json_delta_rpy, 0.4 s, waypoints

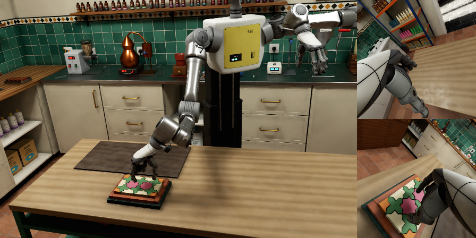R 541 -688 921, 0 0 -100, -27 -96 0, 37, tips 13 15 134, 16 89 135, 7 46 77, -11 44 68. L 565 45 1262, 0 0 -100, -100 0 0, 104, tips 9 10 133, 25 -112 135, 6 -113 135, -11 -113 131. Base. Camera 1588 -875 1631, -87 29 -40, 34 94 -7

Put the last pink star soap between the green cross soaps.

{"right": {"position": {"x": -19.8, "y": -2.6, "z": 79.2}, "rotation": {"roll": -0.1, "pitch": -0.1, "yaw": 6.7}, "grip": 0.33, "thumb": {"thumb_x": -0.1, "thumb_y": 1.3, "thumb_z": -0.5}, "index": {"index_x": 0.0, "index_y": -4.0, "index_z": 1.0}, "middle": {"middle_x": 0.0, "middle_y": 1.0, "middle_z": 3.0}, "ring": {"ring_x": 0.0, "ring_y": 0.3, "ring_z": 2.2}}, "left": {"position": {"x": -0.4, "y": 0.6, "z": 0.1}, "rotation": {"roll": -0.1, "pitch": -0.1, "yaw": 0.0}}}
